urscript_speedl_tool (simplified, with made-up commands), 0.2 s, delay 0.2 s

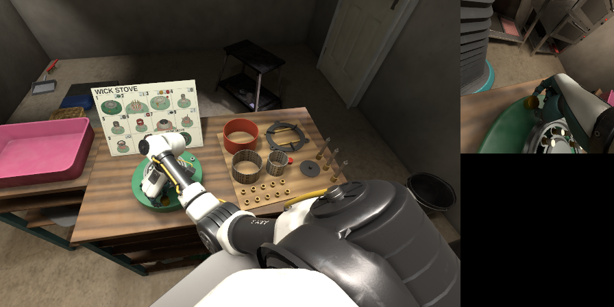R -240 694 341, -1 100 2, -65 1 -76, 7, tips 4 33 123, 22 66 125, 7 45 70, -10 42 62, -21 41 56. Base. Head -39 52. Camera 775, 0 79 62, 100 0 0

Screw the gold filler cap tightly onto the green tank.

speedl(in_tool([0.000, 0.000, 0.000, 0.00, 0.00, 0.00]), a=5)
rq_move(220)
set_thumb([-0.010, -0.074, 0.014])
set_index([-0.011, 0.072, 0.016])
set_middle([0.000, 0.000, 0.000])
set_ring([0.000, 0.000, 0.000])
set_little([0.000, 0.000, 0.000])
set_base([0.000, 0.000, 0.00])
set_head([0.00, 0.00])
